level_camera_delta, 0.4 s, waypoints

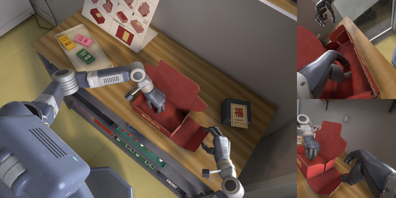R 315 958 302, -29 76 58, 23 -53 81, 43, tips 15 18 124, 23 76 125, 6 76 125, -10 41 66, -21 39 59. L 104 1050 469, 0 100 0, -84 0 54, 18, tips 15 -31 124, 24 -63 125, 7 -63 125, -10 -41 65, -21 -40 59. Base. Camera 1889, 7 89 44, 100 -8 0

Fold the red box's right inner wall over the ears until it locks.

R528526477502535546499t499500500i499500500m500500500r500500500l500500500 L500517500500500500499t500500500i500500500m500500500r500501501l500501501 B500500500
